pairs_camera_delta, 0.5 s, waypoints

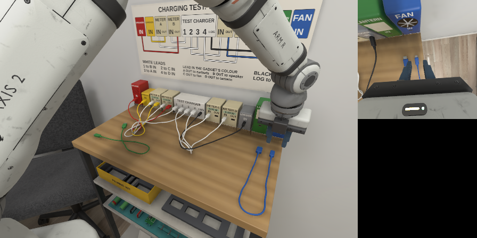R 288 63 543, 19 72 67, 83 25 -50, 30. Base. Camera 398, -5 -87 -50

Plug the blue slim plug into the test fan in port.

position x=-2 y=+42 z=+23 rotation rx=-0.1 ry=-2.2 rz=-1.3 grip=-7 | base forward=+0 left=+0 turn_left=+0.0
